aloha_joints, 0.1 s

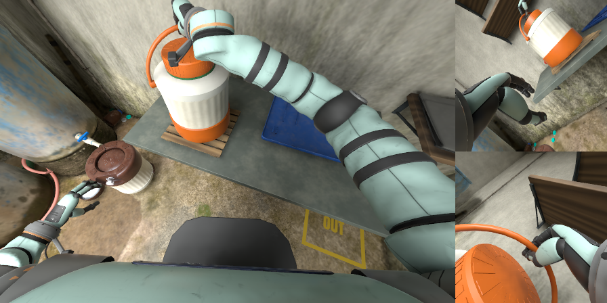R joints 85 17 -49 87 27 -68 77, 611 148 1151, 63 34 -69, 61 33 72, 0, tips 11 39 101, 17 38 103, 3 38 103. L joints -46 21 34 126 119 -42 -59, 241 431 851, 56 -10 -82, -81 14 -57, 45, tips 13 -11 104, 18 -68 105, 3 -69 105. Torso joints 232. Base. Camera 136 5 1339, 50 2 -87, 4 -100 0
[-0.806, 0.365, 0.589, 2.206, 2.076, -0.734, -1.026, 0.56, 0.013, -0.011, 0.104, 0.018, -0.068, 0.105, 0.003, -0.069, 0.105, 1.481, 0.298, -0.855, 1.517, 0.478, -1.188, 1.346, 0.00, 0.011, 0.039, 0.101, 0.017, 0.038, 0.103, 0.003, 0.038, 0.103, 0.232, 0.000, 0.000, 0.000]

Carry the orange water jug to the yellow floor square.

[-0.806, 0.365, 0.589, 2.207, 2.076, -0.734, -1.027, 0.56, 0.013, -0.010, 0.104, 0.018, -0.069, 0.105, 0.003, -0.068, 0.105, 1.486, 0.301, -0.850, 1.520, 0.489, -1.193, 1.342, 0.00, 0.018, 0.066, 0.083, 0.015, 0.019, 0.092, 0.005, 0.028, 0.097, 0.232, 0.000, 0.000, 0.000]
